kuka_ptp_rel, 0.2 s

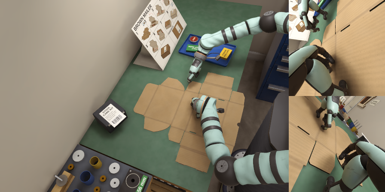R joints 50 45 -62 61 139 -53 -66, 534 -179 18, 6 22 -97, 28 93 23, 29, tips 13 11 91, 13 68 92, 5 36 62. L joints 51 25 -67 85 54 -59 30, 470 -9 0, 10 11 -99, -56 83 3, 27, tips 13 -12 91, 13 -67 90, 5 -37 62. Torso joints 337. Base. Camera 328 591 996, 34 -49 -81, -90 -41 -13

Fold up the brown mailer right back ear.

R: PTP_REL {A1 0.04, A2 0.01, A3 -0.03, A4 0.10, A5 -0.27, A6 0.14, A7 -0.11}
R: GRIP(28.9)
L: GRIP(29.4)
